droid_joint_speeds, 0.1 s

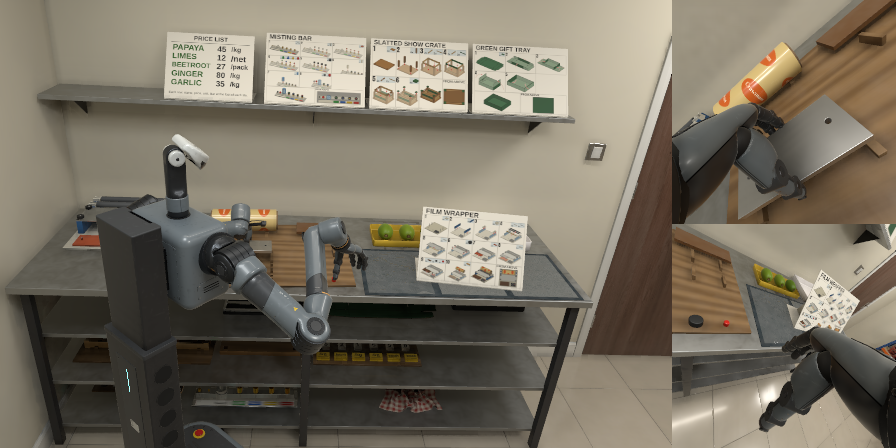R joints 4 61 3 138 48 -88 41, 490 -303 201, 0 0 -100, 100 -1 0, 96, tips 16 -10 123, 29 103 124, 6 104 125, -18 104 121. L joints 21 46 -37 118 13 -103 90, 539 257 61, -1 1 -100, -70 -72 0, 84, tips 17 3 124, 28 -97 125, 6 -98 124, -17 -98 121. Torso joints 676. Base. Camera -781 -1241 1131, 71 56 -43, 64 -77 6

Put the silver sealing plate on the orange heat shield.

[0.05, 0.02, 0.01, 0.02, 0.04, -0.05, 0.02, 0.01, 0.000, 0.000, 0.000, 0.000, 0.000, 0.000, 0.000, 0.000, 0.000, 0.000, 0.000, 0.000, -0.05, 0.34, 0.52, 0.54, 0.42, -0.38, -0.19, 0.28, 0.000, 0.000, 0.000, 0.000, 0.000, 0.000, 0.000, 0.000, 0.000, 0.000, 0.000, 0.000, -0.018, 0.000, 0.000, 0.00]
